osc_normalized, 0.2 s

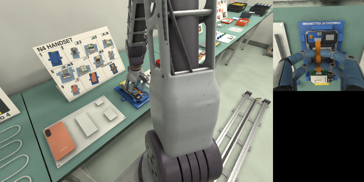R 662 -199 32, 0 0 -100, 0 100 0, 9, tips 18 -13 130, 18 12 130, -18 12 130, -18 -12 130. Camera 288 135 519, 53 -48 -70, -67 -74 0

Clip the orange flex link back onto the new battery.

[0.000, -0.001, 0.000, 0.000, 0.000, 0.000, 0.74, 0.000, -0.023, 0.000, 0.000, 0.029, 0.000, 0.000, 0.029, 0.000, 0.000, -0.029, 0.000]
